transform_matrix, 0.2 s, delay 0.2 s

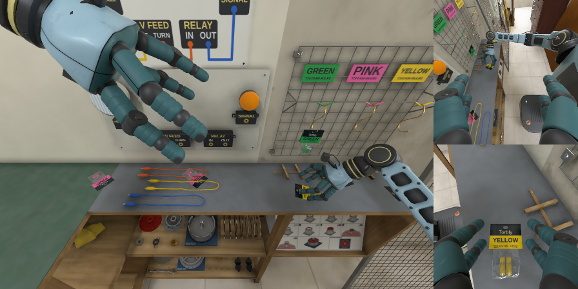R 526 -321 39, 21 60 -77, 94 -33 0, 66, tips 19 -41 131, 19 41 131, -19 41 131, -19 -41 131. L 334 33 428, 8 -77 -63, -100 -2 -9, 112, tips 19 66 131, 19 -66 131, -19 -66 131, -19 66 131. Base. Head 0 37. Camera 140 -1 516, 80 0 -61, 0 -100 0
right matrix: 0.254 0.944 0.211 0.526 0.728 -0.330 0.601 -0.321 0.637 0.001 -0.771 0.039; gripper: 0.066; thumb: 0.019 -0.041 0.131; index: 0.019 0.041 0.131; middle: -0.019 0.041 0.131; ring: -0.019 -0.041 0.131
left matrix: -0.056 -0.996 0.075 0.334 -0.634 -0.023 -0.773 0.033 0.771 -0.091 -0.630 0.428; gripper: 0.112; thumb: 0.019 0.066 0.131; index: 0.019 -0.066 0.131; middle: -0.019 -0.066 0.131; ring: -0.019 0.066 0.131
base: 0.000 0.000 0.000
head: -0.001 0.649

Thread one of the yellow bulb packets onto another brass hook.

right matrix: 0.254 0.943 0.213 0.527 0.728 -0.331 0.600 -0.317 0.636 0.002 -0.771 0.024; middle: -0.019 0.042 0.131
left matrix: -0.056 -0.996 0.076 0.333 -0.633 -0.023 -0.774 0.033 0.772 -0.092 -0.629 0.429
